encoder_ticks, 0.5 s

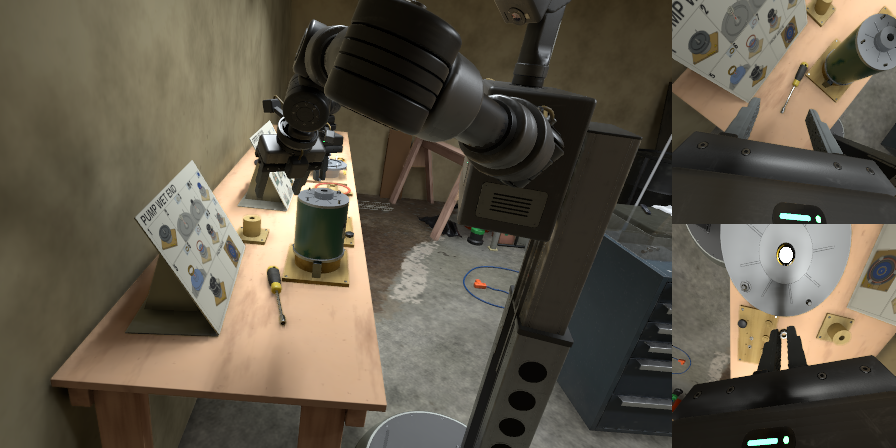R joints 111 14 -111 99 -71 17 -139, 521 -114 235, 0 0 -100, 73 68 0, 10. L joints 124 62 -111 131 -59 5 -63, 476 284 318, 35 -35 -87, -71 -71 0, 65. Torso joints 847. Base. Camera 179 981 575, 23 -89 -39, -95 -29 10
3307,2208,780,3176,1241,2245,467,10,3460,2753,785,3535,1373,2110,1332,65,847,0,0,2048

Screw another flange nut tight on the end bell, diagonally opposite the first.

3339,2032,758,3079,1302,2315,371,7,3459,2751,785,3535,1373,2109,1334,65,847,0,0,2048
